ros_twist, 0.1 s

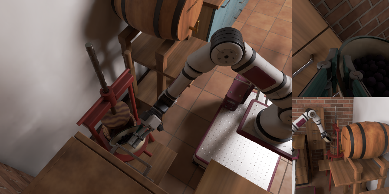R 724 -487 930, 96 -14 -25, -26 -79 -56, 8. Camera 934 -220 1785, -42 -34 -84, -56 83 -6

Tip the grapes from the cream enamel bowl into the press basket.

twist: {linear: {x: -0.050, y: -0.099, z: 0.018}, angular: {x: 0.35, y: -0.18, z: 0.01}}
gripper: {position: 0.001}
